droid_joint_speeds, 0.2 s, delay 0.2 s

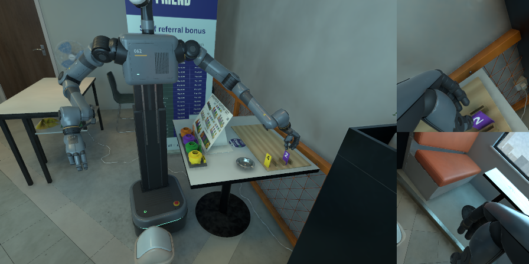R joints -37 46 -3 127 26 -46 18, 374 -369 915, -1 -2 -100, 100 9 -1, 34, tips 17 22 123, 26 72 125, 6 72 124, -13 40 67. L joints 19 56 -31 51 27 -59 92, 499 696 875, 1 0 -100, -8 -100 0, 17, tips 17 -30 123, 25 -64 125, 6 -63 125, -13 -40 66. Torso joints 800. Base. Camera 1210 -183 1484, -81 34 -48, 37 93 5

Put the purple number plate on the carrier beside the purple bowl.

[0.02, -0.01, -0.02, -0.02, -0.01, 0.01, 0.00, 0.64, 0.000, 0.000, 0.000, 0.000, 0.000, 0.000, 0.000, 0.000, 0.000, 0.000, 0.000, 0.000, 0.02, -0.01, -0.02, -0.04, 0.00, 0.02, 0.00, 0.83, 0.000, 0.000, 0.000, 0.000, 0.000, 0.000, 0.000, 0.000, 0.000, 0.000, 0.000, 0.000, 0.005, 0.000, 0.000, 0.00]
